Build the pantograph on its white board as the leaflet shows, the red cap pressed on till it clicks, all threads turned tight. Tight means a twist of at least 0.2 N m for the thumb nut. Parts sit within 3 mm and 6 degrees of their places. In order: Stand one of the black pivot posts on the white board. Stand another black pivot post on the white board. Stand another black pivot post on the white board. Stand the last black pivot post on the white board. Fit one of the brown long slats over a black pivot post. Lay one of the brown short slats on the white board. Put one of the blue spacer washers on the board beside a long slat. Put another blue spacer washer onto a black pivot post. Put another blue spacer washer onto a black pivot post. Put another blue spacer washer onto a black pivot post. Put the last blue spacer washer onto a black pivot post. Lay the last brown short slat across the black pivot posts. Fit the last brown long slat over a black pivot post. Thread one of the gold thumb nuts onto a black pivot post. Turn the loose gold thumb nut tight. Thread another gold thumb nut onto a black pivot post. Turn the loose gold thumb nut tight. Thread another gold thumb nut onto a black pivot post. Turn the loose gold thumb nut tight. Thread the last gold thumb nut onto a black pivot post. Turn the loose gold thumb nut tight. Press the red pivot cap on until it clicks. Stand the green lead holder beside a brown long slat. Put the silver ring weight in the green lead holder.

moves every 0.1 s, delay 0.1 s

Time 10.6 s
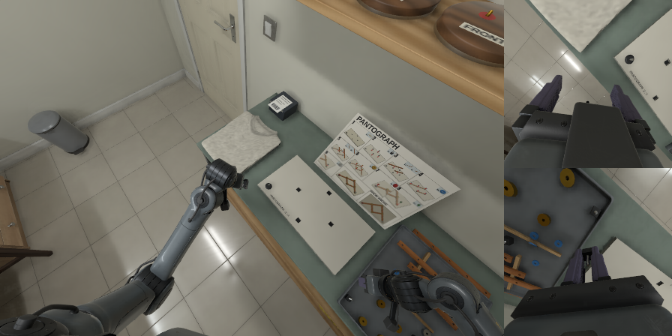C565 R596696234500600500400500509017e624606167 L478675317505596527597501478094e430653232

R481500538500492500500e498520545 L462505482507500499500
R481500540500491500500e506504553 L461505482507500499500
R483499541500491500500e506498553 L463505483507500499500
R482499541500491500500e501498553 L465505484507500498500
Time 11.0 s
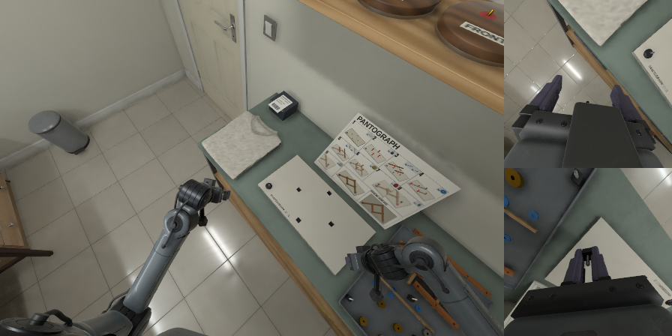C565 R588696251500600500400500496017e623615186 L461677309507592538597502478094e418652213

R480499543500490500500e497498554 L469504486506499498500
R480499545500490500500e492498554 L476503488505499499500
R479499548500490500500e488498552 L484502493
R477499548500489500500e485496551 L489501496502500500500
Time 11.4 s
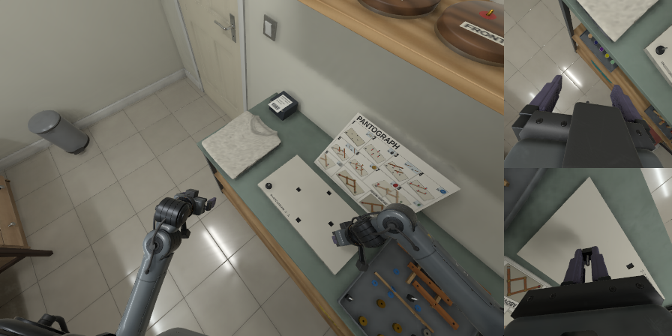C565 R579696270500600500402500481017e622614210 L449679303509589545598502478094e422649193

R477499547501489500500e483491551 L495500499
R478500546501490500500e482486550
R478500547500490500500e479483549
R478499547500489500500e475480549
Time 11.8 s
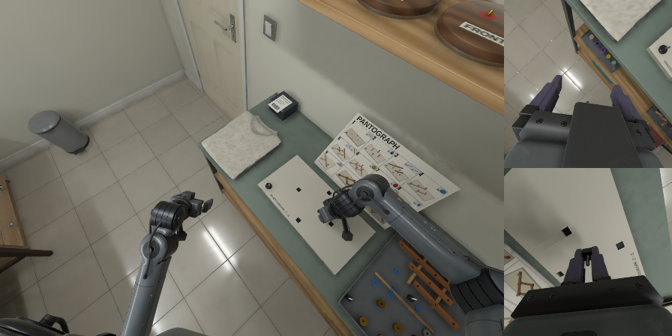C565 R569696291500600500406500465017e614610233 L447679302509588546598502478094e426648189

R478499546500490500500e472477546
R479500546501490500500e467481542
R480501544501489500500e464489535
R481503539500490500500
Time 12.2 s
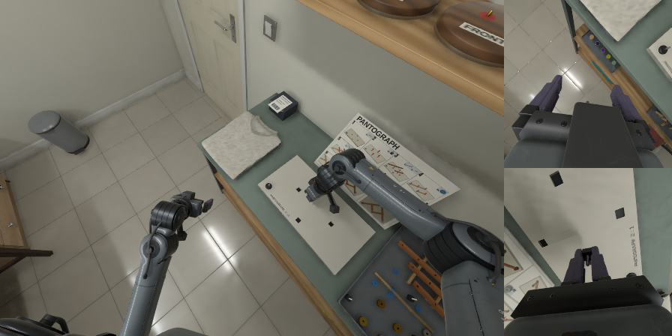C565 R560696311500600500413500451017e601602253 L447679302509588546598502478094e426648189

R485506531500491500500
R489508523501492500500
R494508513501494500500
R498507505500496500500
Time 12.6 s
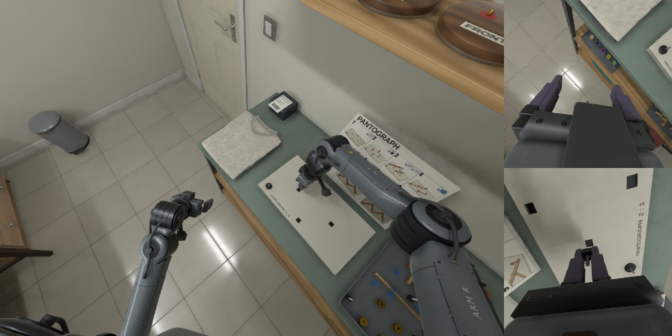C565 R554699324500600500420500439017e585600264 L447679302509588546598502478094e426648189

hold
R500501500
hold
hold
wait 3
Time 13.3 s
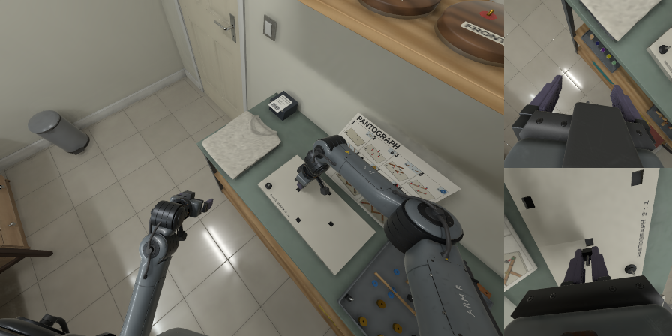C565 R554700324500600500422500438017e583601265 L447679302509588546598502478094e426648189

hold
R500501499
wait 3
R500516499500500494500
R501530498499500488500
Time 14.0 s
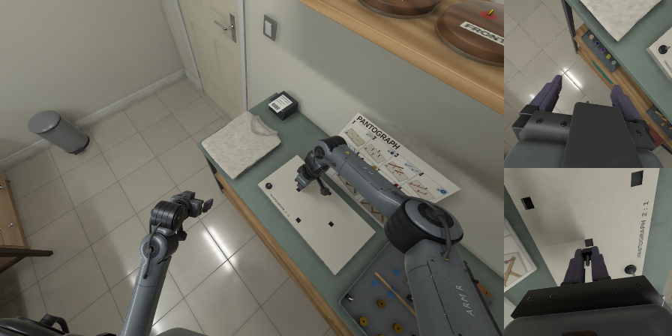C565 R554700324500600500422500438017e583601264 L447679302509588546598502478094e426648189

R498528498499500488500
R499517500499500490500
R501508501500500494500
R499504500
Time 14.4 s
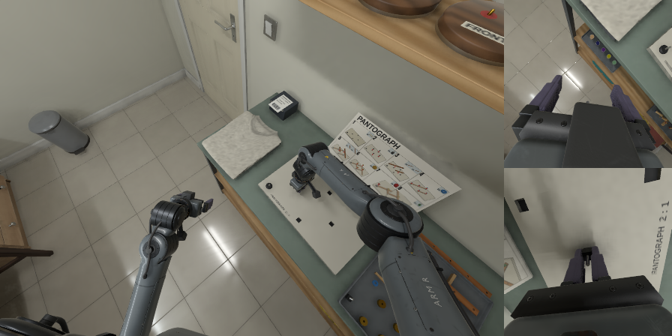C565 R554711324516599498423511438017e568606267 L447679302508588546598502478094e426648189

R497502500
R495501500
R495502500500500504500
R498503500501500508500
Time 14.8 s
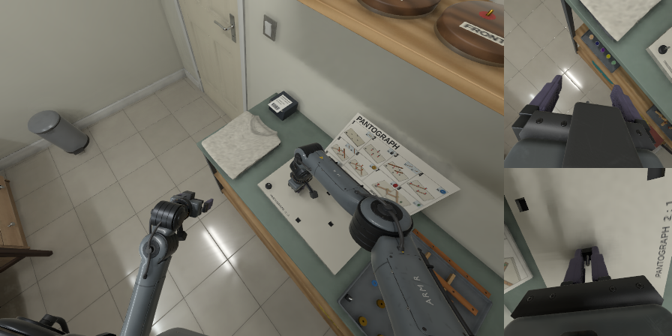C565 R553712324518598499423513438017e566606267 L447679302509588546598502478094e426648189

R501503500501500512500
R502503500501500512500
R502503500501500508500
R501503500
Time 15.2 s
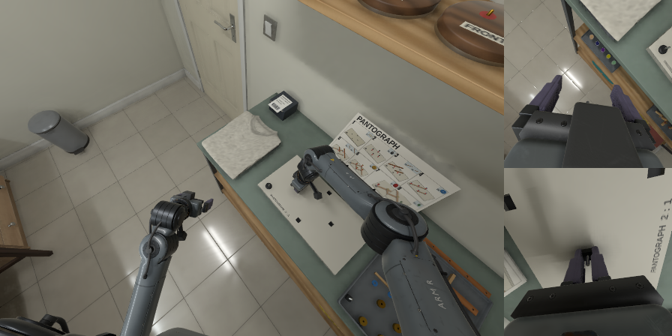C565 R553713324503600500422502438017e574607265 L447679302509588546598502478094e426648189

R501503500
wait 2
R501503499500500500510
R502503499500500500509
hold
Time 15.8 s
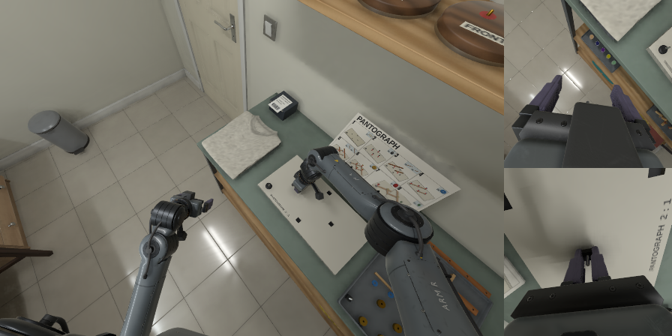C565 R553713324500600500422500438017e575607264 L447679302509588546598502478094e426648189

hold
hold
R504503502501500499500
hold
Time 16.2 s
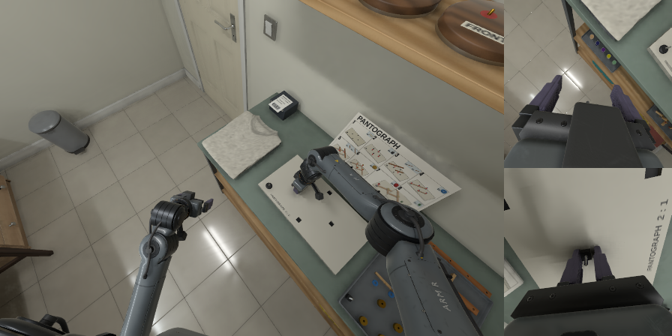C565 R552713324500600500422500438024e576607264 L447679302509588546598502478094e426648189

hold
hold
R504493501
R504482501
R503469499500499500500
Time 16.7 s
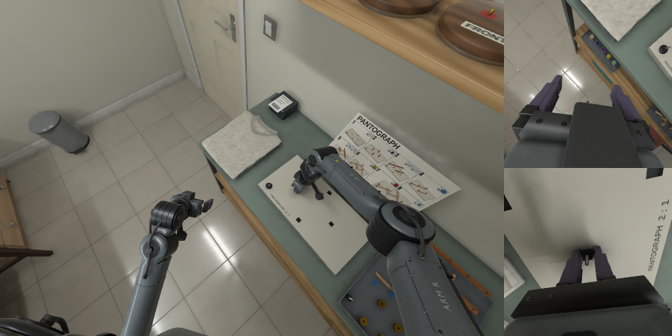C565 R553712324500600500422500438026e577607264 L447679302509588546598502478094e426648189

R506463493500498500500e529480497
R517469481500497500500
R528480469
R533491462499498500500
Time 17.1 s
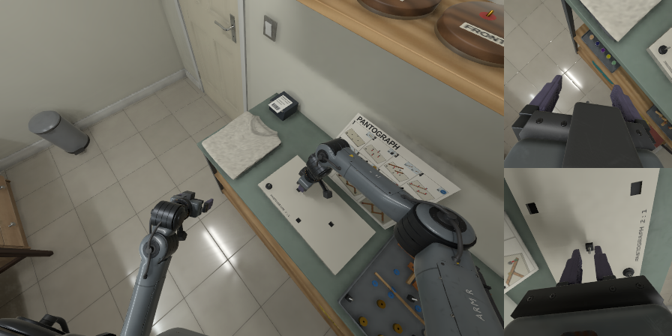C565 R557698320501600501424501435026e590600261 L447679302509588546598502478094e427648189

R534498461499497500500
R534500462
R534500461500498501500
R535500461500497500500
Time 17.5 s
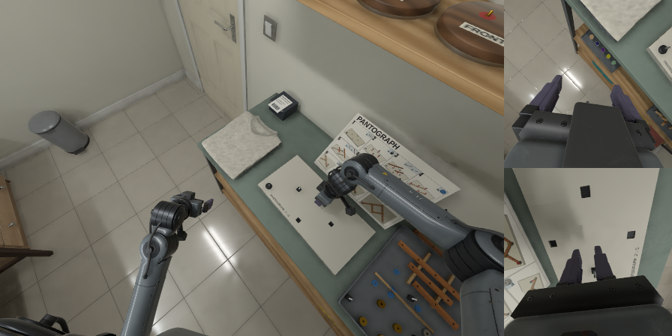C565 R572696303501600500426501433026e609598247 L447679302509588546598502478094e427648189

R535501461499497500500
R534501462499498500500e527489463
R534500462500498500500e525487462
R534500461500498500500e522488460
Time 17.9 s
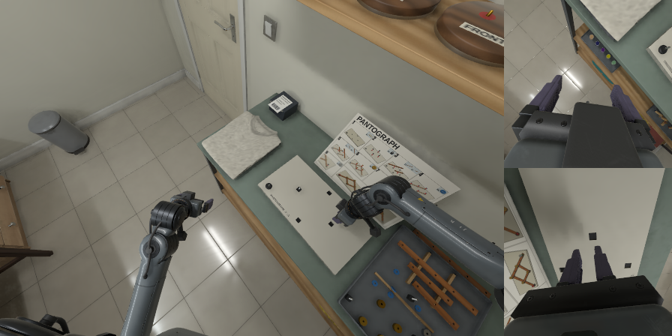C565 R587696286501600500428501430026e623595231 L447679302509588546598502478094e427648189

R534501461500497500500e519488459
R534501461e516487459
R535500461500498501500e514484459
R535500462500497501500
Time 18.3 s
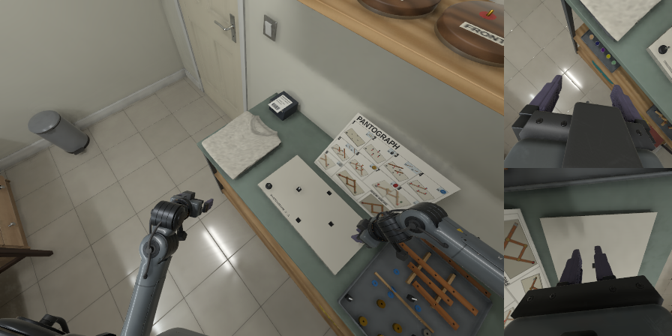C565 R602696269501600501431501428026e632589212 L447679302509588546598502478094e427648189

R534500462500497500500
R534500461
R534500461500498500500
R535500462500497500500
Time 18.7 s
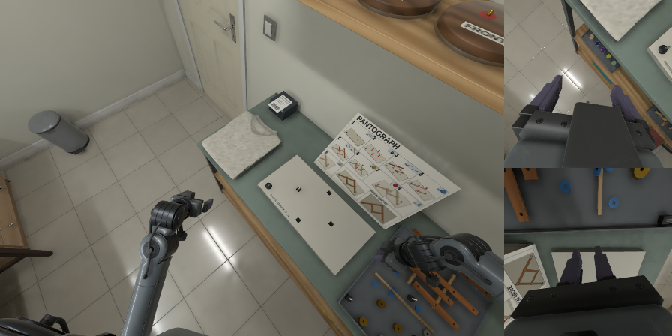C565 R618696252500600501434500425026e636582195 L447679302509588546598502478094e427648189

R535500462
R534500462500498500500
R534501461500497500500
R532503463
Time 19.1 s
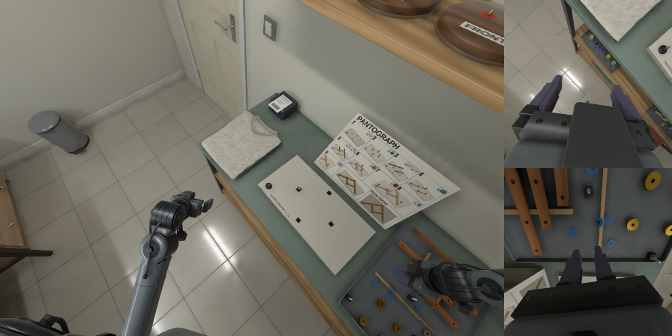C565 R633696235500600501437500423026e636575181 L447679302509588546598502478094e427648189

R529505467500498500500
R523509475500497500500
R516512483
R508511491500499499500
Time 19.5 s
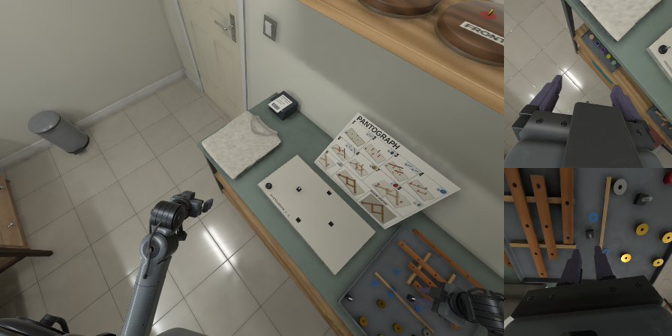C565 R646698221500600500440500420026e635571174 L447679302509588546598502478094e426648189

R502508497
hold
R500501500
hold
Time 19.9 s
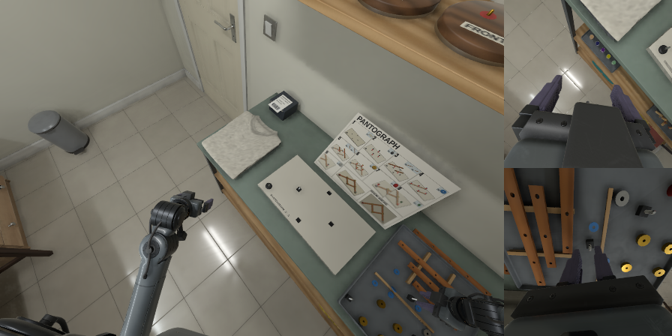C565 R648702218501600501440501420026e635572175 L447679302509588546598502478094e426648189

hold
hold
R498507500500504501500
R497516501500507501500
R497523501500505500500
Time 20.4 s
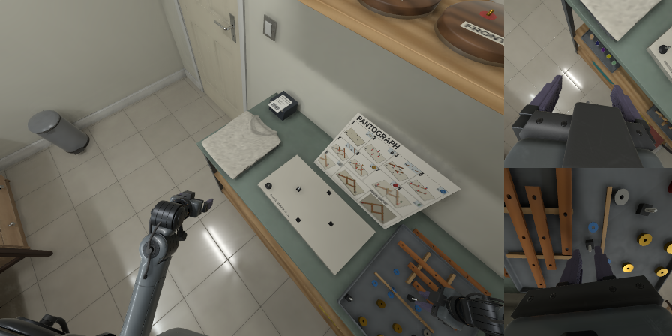C565 R647704218500600500437500422026e635573176 L447679302509588546598502478094e426648189

R499526500
R500520500
R500511500
R500505500
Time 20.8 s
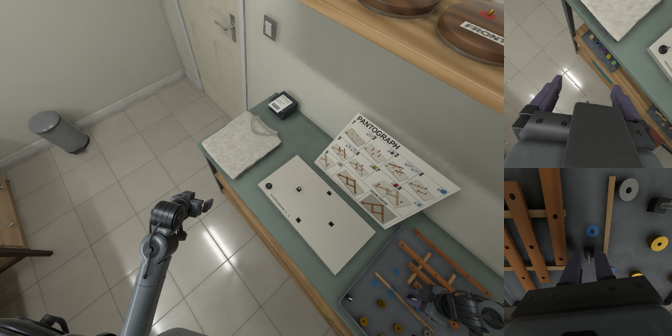C565 R647713218500600500435500424026e635579181 L447679302509588546598502478094e426648189

R500503500
hold
hold
R500499500500500500491
hold
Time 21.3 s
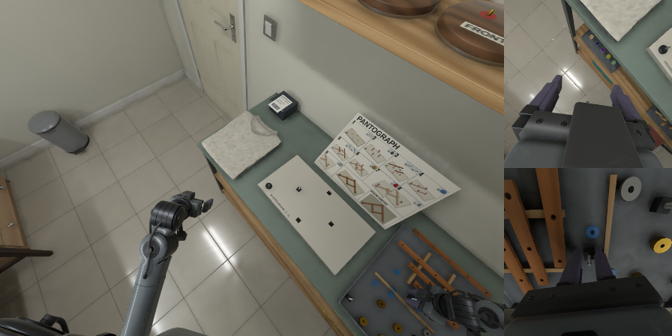C565 R647715218500600500435500424026e635580182 L447679302509588546598502478094e426648189

hold
R501500500500500500491
hold
R500500500
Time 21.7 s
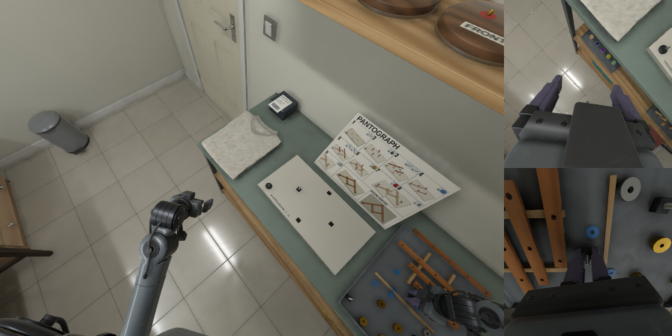C565 R647714218500600500435500424017e635579182 L447679302509588546598502478094e426648189

R500500500500500500492
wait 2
R500491500
R499479501
R499468503500501500500
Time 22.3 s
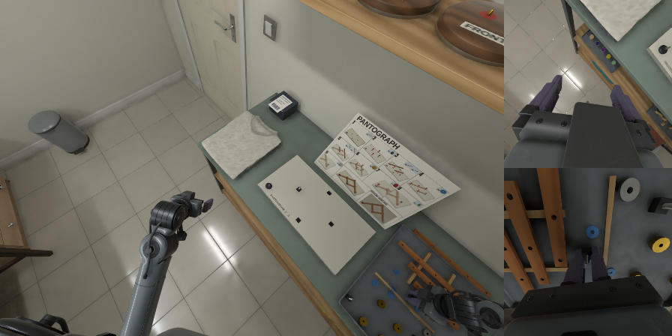C565 R647713218500600500435500424017e635578181 L447679302509588546598502478094e426648189

R496464507499502500500
R488470521499502500500
R480479535500502500500
R475489543500502500500
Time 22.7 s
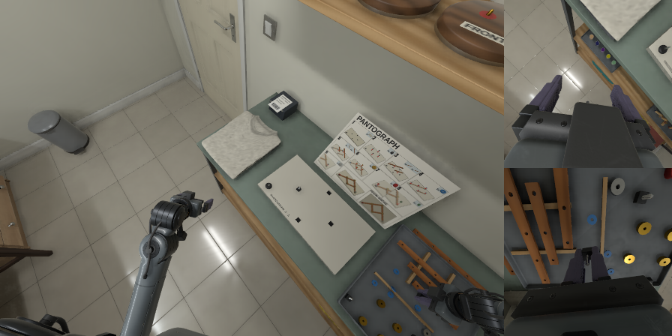C565 R644699223500600500433500426017e635572176 L447679302509588546598502478094e426648189

R474496544500502501500
R474500545500502501500
R475500545500502500500e501515535
R475500545500502500500
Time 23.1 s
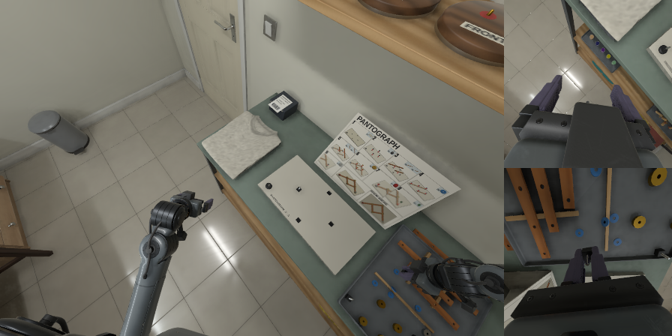C565 R633696242500600500431500428017e636578185 L447679302509588546598502478094e426648189

R476500545500502500500
R474501544500502500500
R474500544500502500500
R474500544500502500500
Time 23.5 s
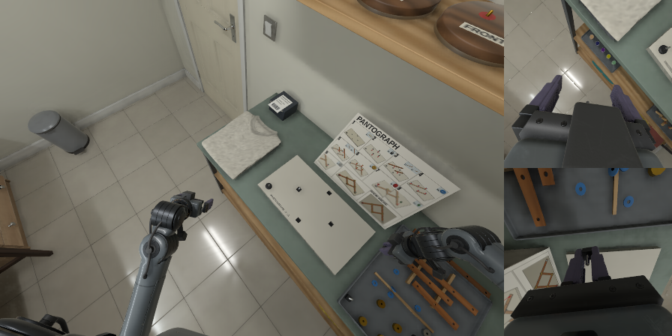C565 R622696262500600500429500430017e635585202 L447679302509588546598502478094e426648189

R475500544500502499500 L500500500
R475499545500502499500
R475500545500502500500
R475500544
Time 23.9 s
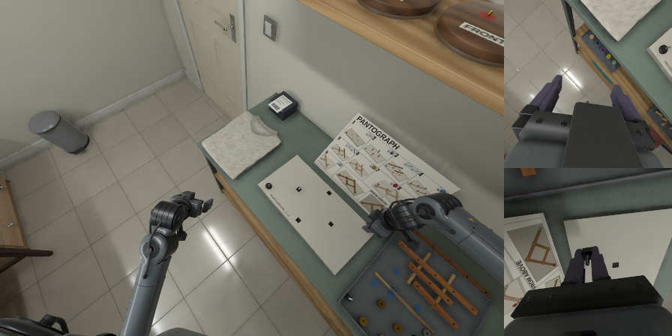C565 R611696281500600500427500432017e629591220 L447679302508588546598502478094e426648189

R474500544500502500500e476506543
R474500545
R475500544501502500500
R477502541500502500500
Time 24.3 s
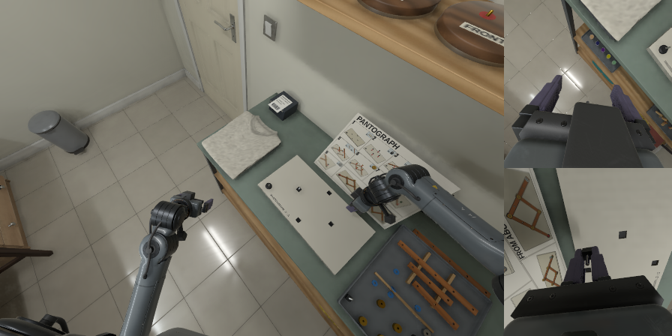C565 R599696301500600500425500434017e618594239 L447679302509588546598502478094e426648189

R479503537500502500500
R482505531501502499500
R487508522501502499500
R493509511500501500500
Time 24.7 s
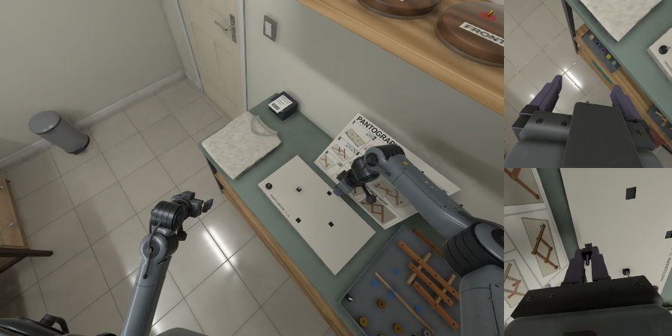C565 R590697318500600500423500437017e604597253 L447679302508588546598502478094e426648189

R498507505
R500504502
hold
hold
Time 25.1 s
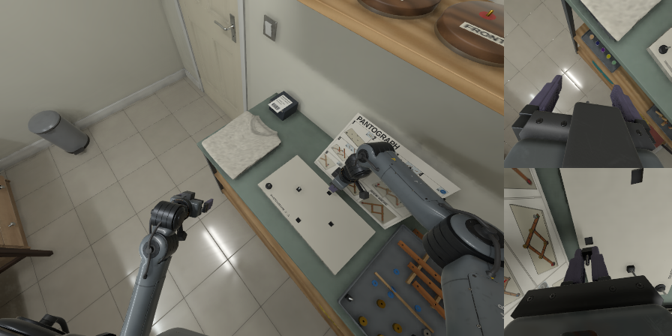C565 R588700321500600500422500437017e599599256 L447679302509588546598502478094e426648189

hold
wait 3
R502515498499500494500
R503529497499500489500
R500528498499500488500
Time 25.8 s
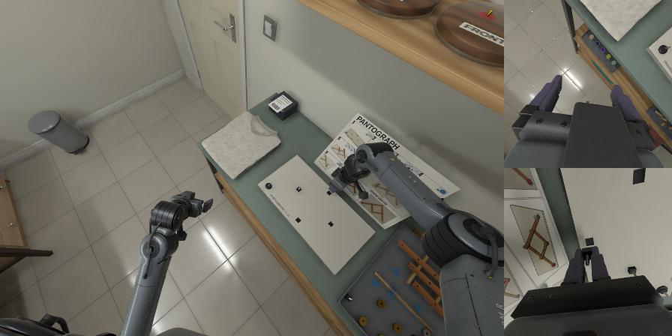C565 R589703321504600499422502437017e597600257 L447679302509588546598502478094e426648189

R500518499499500490500
R500508501
R499503501500500498500
R497502500
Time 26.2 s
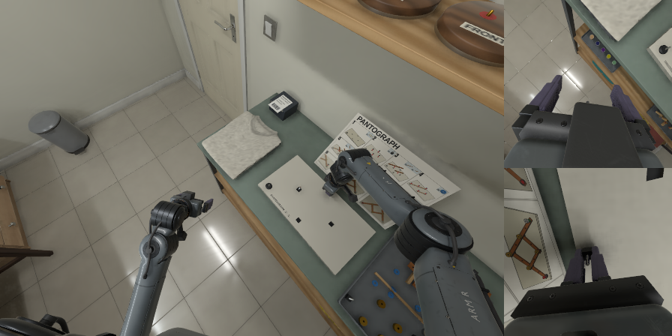C565 R589711320517599498423512437017e588604260 L447679302509588546598502478094e426648189

R496502500
R498501500500500504500
R500501500501500508500
R501502500502500511500
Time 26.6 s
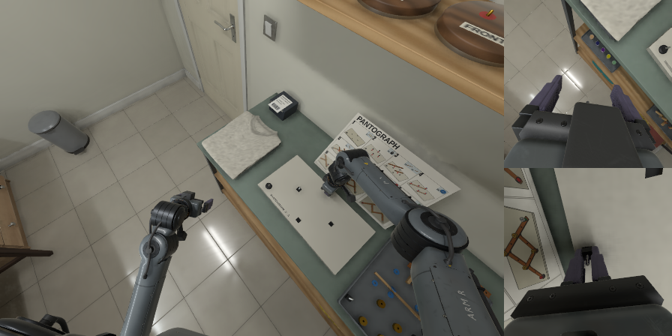C565 R587712320515599498423511437017e588605260 L447679302509588546598502478094e426648189

R502503500502500512500
R502503500501500508500
R501503501
hold
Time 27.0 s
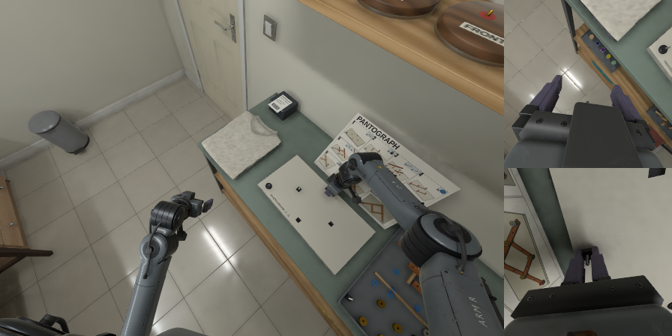C565 R588713320500600500422500437017e592605257 L447679302509588546598502478094e426648189

hold
R501502500500500500510
R501502500500500500509
hold
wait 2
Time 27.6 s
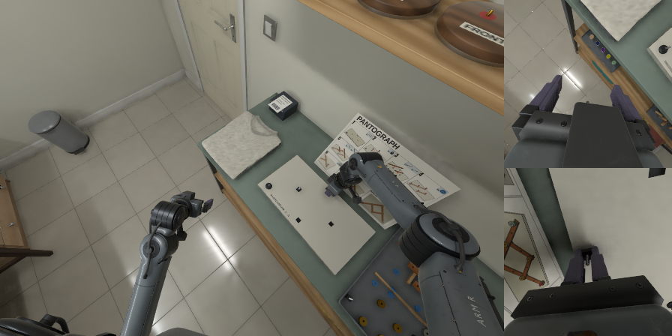C565 R588713320500600500422500437017e592605258 L447679302509588546598502478094e426648189

R503502502
hold
hold
hold
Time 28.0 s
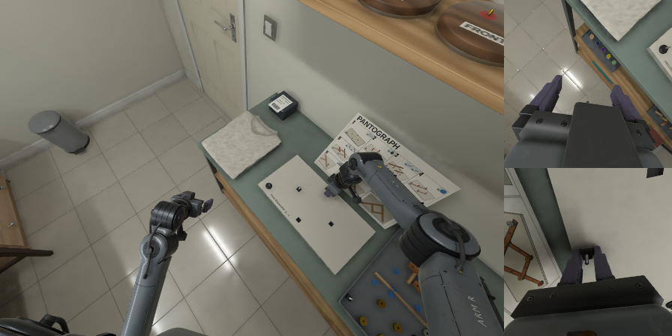C565 R588713320500600500422499437025e592605258 L447679302509588546598502478094e426648189

R503491501
R502479500
R501467496e526481492
R500463488500499500500e532478487
